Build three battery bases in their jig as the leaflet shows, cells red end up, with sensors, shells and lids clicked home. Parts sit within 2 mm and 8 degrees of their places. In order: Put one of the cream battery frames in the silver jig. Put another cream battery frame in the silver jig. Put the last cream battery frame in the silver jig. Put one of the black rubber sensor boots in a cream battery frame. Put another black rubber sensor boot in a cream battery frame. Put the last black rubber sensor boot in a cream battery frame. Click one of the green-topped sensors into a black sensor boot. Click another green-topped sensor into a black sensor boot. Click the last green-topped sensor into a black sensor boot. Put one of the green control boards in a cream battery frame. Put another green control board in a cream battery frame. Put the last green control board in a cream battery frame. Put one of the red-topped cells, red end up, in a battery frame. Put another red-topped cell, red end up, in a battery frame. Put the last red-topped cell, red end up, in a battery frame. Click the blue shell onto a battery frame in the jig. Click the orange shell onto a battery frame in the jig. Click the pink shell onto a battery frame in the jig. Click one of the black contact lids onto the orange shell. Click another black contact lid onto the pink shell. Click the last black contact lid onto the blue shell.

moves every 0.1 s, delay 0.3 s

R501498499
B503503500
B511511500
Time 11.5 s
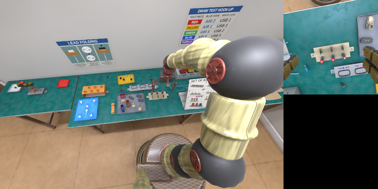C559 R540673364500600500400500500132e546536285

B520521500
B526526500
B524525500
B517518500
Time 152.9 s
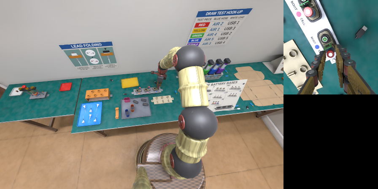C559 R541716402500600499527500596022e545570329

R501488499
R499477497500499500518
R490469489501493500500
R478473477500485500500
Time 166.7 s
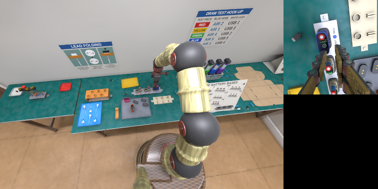C559 R527704393501600500490500401026e538560319

R455499456499545501500
R456499455499545501500
R455498454499544501500
R454498455499542501500
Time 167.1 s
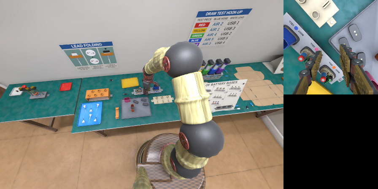C559 R508704375501600501436501424040e529555310

R457498458499536501500
R463500462499529501500
R470504470499521502500
R478509477499514502500
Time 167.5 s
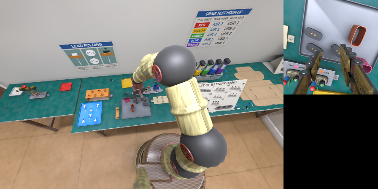C559 R488704355501600501403501477040e521551301

R488512488499508501500
R496512496
R501507500
hold
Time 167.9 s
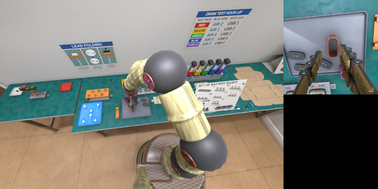C559 R480707348501600500400501494040e515552298

hold
R501498498
hold
hold
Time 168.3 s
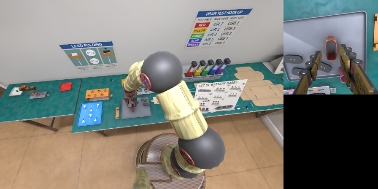C559 R480709348500600500400500495040e514554299

R500502499
R500505499
R500512499
R500516500
R501517499
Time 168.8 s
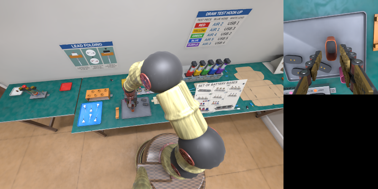C559 R480710348500600500400500495040e514554300

R501512499
R501508499
R501504499
hold
